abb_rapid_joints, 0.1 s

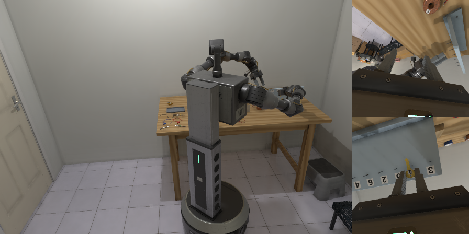R joints 57 22 -36 60 -46 -10 44, 795 -151 150, 66 62 -43, -68 73 0, 21. L joints 108 2 -120 57 -40 48 70, 651 -29 243, -7 -53 -85, 99 -13 0, 62. Torso joints 720. Base. Camera -1209 -844 989, 63 63 -46, 67 -74 -8
T_ROB_R: MoveAbsJ [56.9,21.7,-35.5,59.9,-45.5,-10.3,43.6], vmax, fine, tool0;
T_ROB_R: g_MoveTo 20.9;
T_ROB_L: MoveAbsJ [108.1,2.3,-119.6,57.3,-39.7,48.0,70.2], vmax, fine, tool0;
T_ROB_L: g_MoveTo 62.3;
Set_torso [720.2];
Set_base [0.0,0.0,0.0];

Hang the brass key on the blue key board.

T_ROB_R: MoveAbsJ [56.4,20.4,-36.2,57.8,-43.7,-9.6,41.8], vmax, fine, tool0;
T_ROB_R: g_MoveTo 0.1;
Set_base [0.2,0.0,0.0];
